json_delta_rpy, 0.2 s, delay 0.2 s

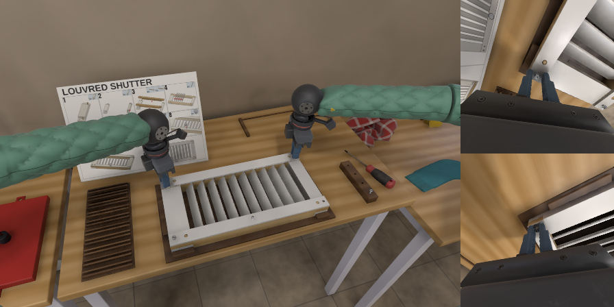R 740 -217 61, 0 0 -100, -97 23 0, 10. L 744 214 62, 0 0 -100, -97 -25 0, 20. Base. Camera 139 193 736, 68 -21 -70, -29 -96 1

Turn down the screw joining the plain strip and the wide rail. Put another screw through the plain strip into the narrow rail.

{"right": {"grip": 0.22}, "left": {"grip": 0.00}}
